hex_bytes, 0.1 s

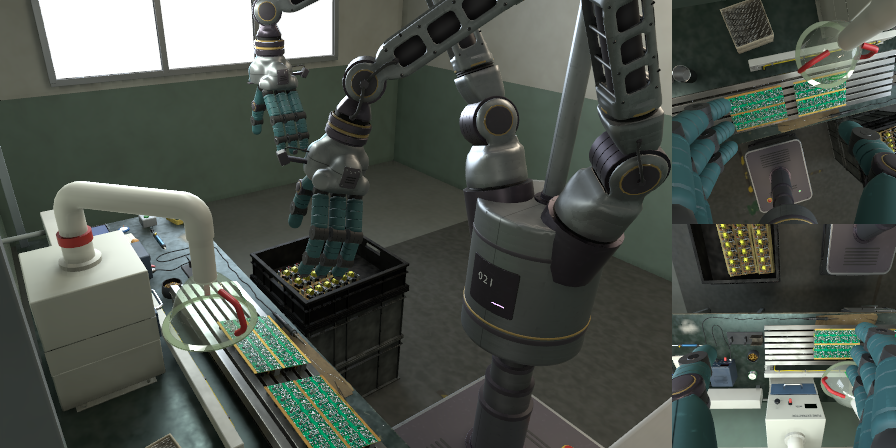R -182 444 1501, 0 100 0, 55 0 -83, 202, tips 0 -119 232, 37 116 235, 0 116 235, -37 116 235. L -51 508 952, -30 95 -1, -34 -10 93, 160, tips 0 99 233, 37 -89 235, 0 -89 235, -37 -89 235. Camera 1749, 0 44 90, 100 -1 0

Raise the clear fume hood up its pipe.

8018008008008008000008008008008008008008008008008008008007ED7F78D27A389E8594958007E87F4800829800800829800800829800
